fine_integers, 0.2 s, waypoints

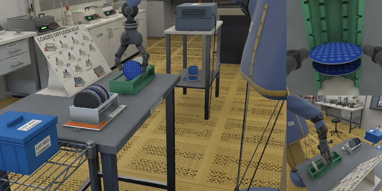R 672 -170 92, 0 0 -100, 88 -47 0, 116, tips 0 -57 177, 15 60 179, -15 103 172. Base. Camera 629 1397 505, 0 -94 -34, -100 1 -4
67234,-17008,9210,-26937,-16112,59,11559,0,-5688,17726,1517,5958,17947,-1517,10285,17238,0,0,0

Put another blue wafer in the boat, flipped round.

67271,-16990,9524,-26927,-16129,82,10106,0,-5313,17723,1517,5363,18017,-1517,10312,17224,-2,-2,4
